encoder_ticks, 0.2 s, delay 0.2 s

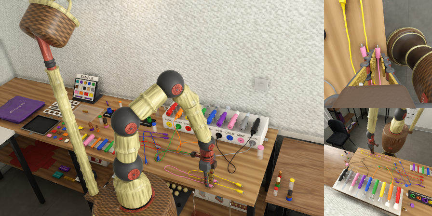R joints 34 8 49 107 0 17 60, 364 -221 25, 0 0 -100, -100 8 0, 13. Torso joints 246. Base. Camera -702 -671 1319, 70 44 -57, 46 -88 -11
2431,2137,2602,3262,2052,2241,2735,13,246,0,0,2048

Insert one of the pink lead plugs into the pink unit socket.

2407,2083,2554,3284,2050,2321,2709,0,246,0,0,2048
